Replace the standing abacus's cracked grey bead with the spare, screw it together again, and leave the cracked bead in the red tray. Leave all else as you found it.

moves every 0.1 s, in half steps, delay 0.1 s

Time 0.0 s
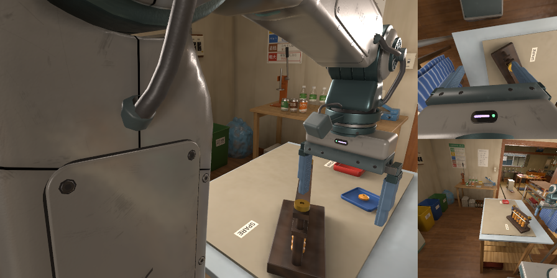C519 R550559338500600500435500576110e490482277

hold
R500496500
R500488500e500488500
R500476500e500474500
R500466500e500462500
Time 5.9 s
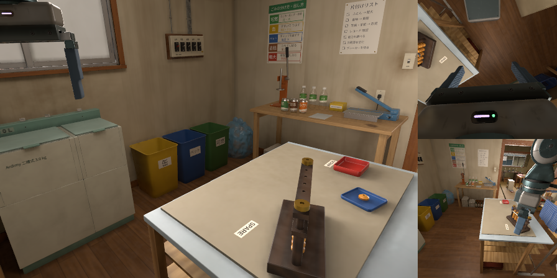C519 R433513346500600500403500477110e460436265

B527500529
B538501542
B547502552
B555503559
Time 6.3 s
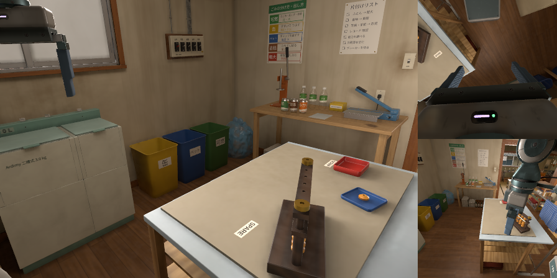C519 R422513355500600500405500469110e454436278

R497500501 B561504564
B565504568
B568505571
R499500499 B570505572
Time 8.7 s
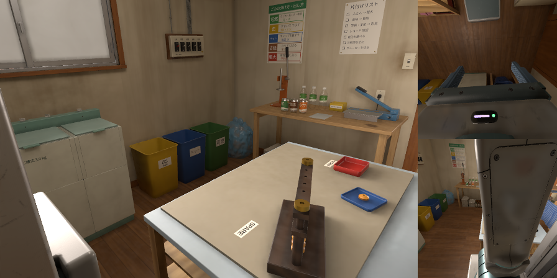C519 R322513407500600500428500430110e385436352

B548497443
B552496439
B556496438
B559496436
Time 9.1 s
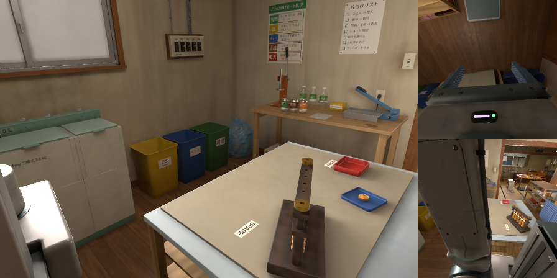C519 R320513434500600500419500442110e375436371

R501502502 B562495434
B565494431
B568494430
B570494430
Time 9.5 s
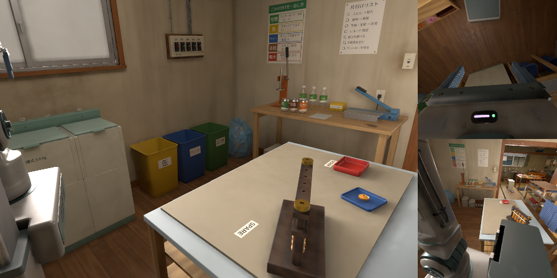C519 R325513469500600500409500459110e366436397

B572494429
B574494427
B576493427
B576493426
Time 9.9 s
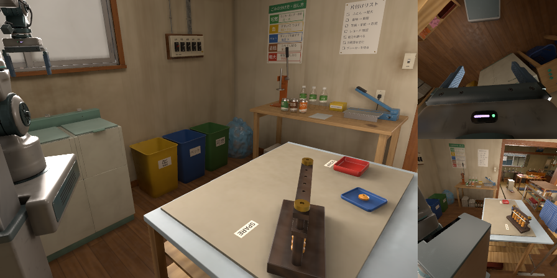C519 R337513507500600500402500479110e362436428

B577493426
B577494427
B578494426
B577493424
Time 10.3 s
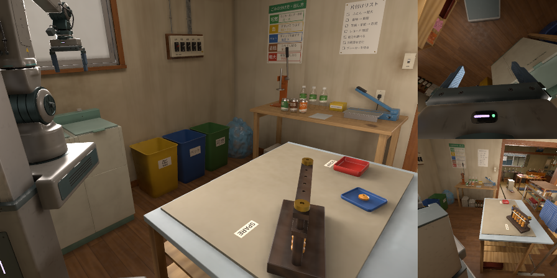C519 R358513543500600500400500502110e365436461

B577493423
B577493426
B576494429
B574494429
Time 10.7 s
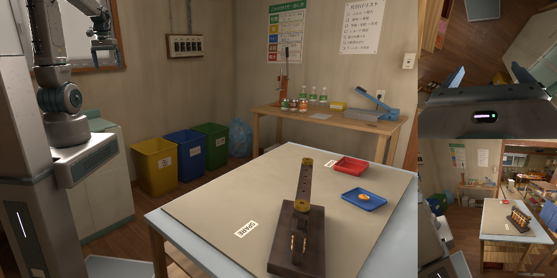C519 R388513574500600500403500525110e375436493

B572494431
R502498498 B571495433
B569495437
B566496438
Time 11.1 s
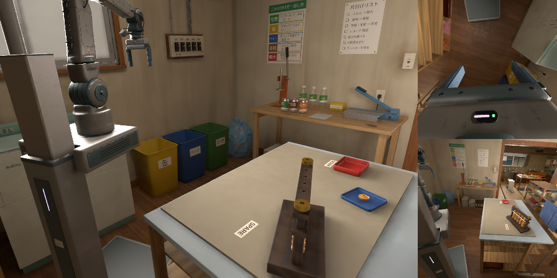C519 R422513596500600500411500545110e392436519

B563496440
B561496444
B558497447
R500500500 B554497451
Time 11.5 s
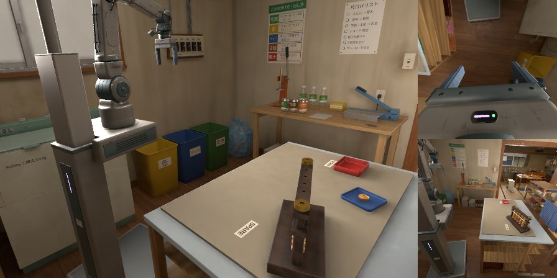C519 R454513609500600500421500561110e410436539

B550498454
B547498457
B543498462
B539499465
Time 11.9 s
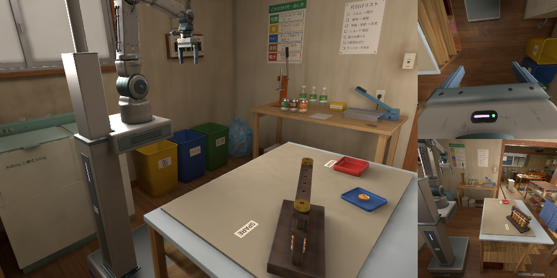C519 R481513615500600500431500572110e426436551

B535499470
B531499475
R498500501 B526500478
B521500483
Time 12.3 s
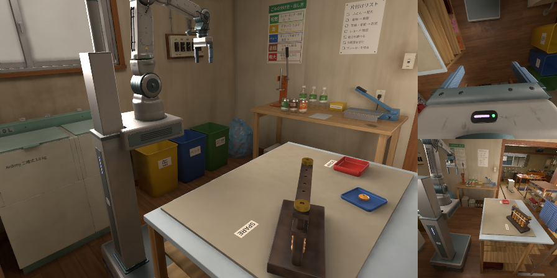C519 R500513617500600500438500579110e438436559

B516500486
B512500488
B507500493
hold
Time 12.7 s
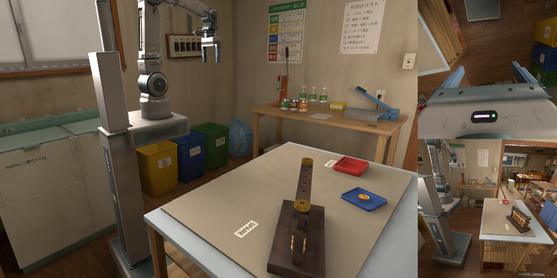C519 R508513618500600500441500581110e442436561

hold
hold
hold
hold
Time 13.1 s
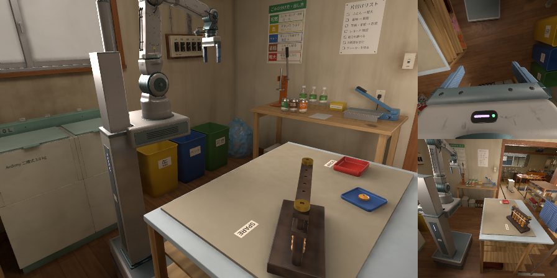C519 R508513618500600500441500581110e442436561

hold
hold
hold
hold
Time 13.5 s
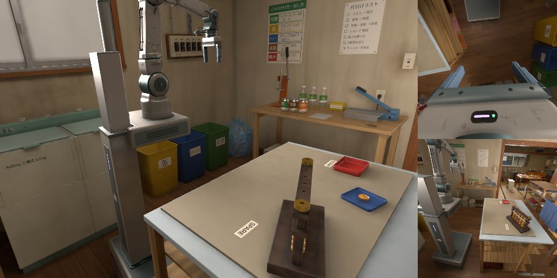C519 R508513618500600500441500581110e442436561

B500500499
B500500493
B499500482
B499500467
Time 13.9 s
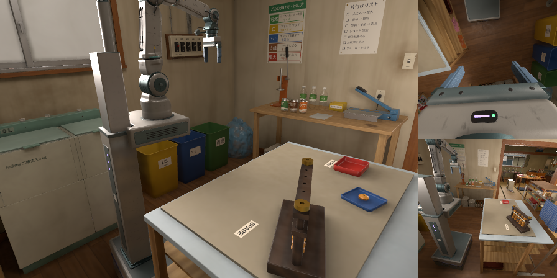C519 R509513616500600500443500582110e443436561

R502500499 B499500454
B499500443
R501500499 B498500435
R500500497 B498500428
